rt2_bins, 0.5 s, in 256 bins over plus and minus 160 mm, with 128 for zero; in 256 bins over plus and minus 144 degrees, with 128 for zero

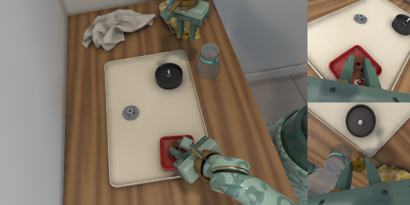R 508 -165 152, 0 0 -100, 90 -44 0, 28. L 529 173 59, 55 -55 -63, -71 -71 0, 21. Base. Camera 507 467 766, 12 -52 -84, -99 -7 -9

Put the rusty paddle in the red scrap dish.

0 128 128 128 128 128 128 255 127 127 106 128 128 128 255 128 128 128
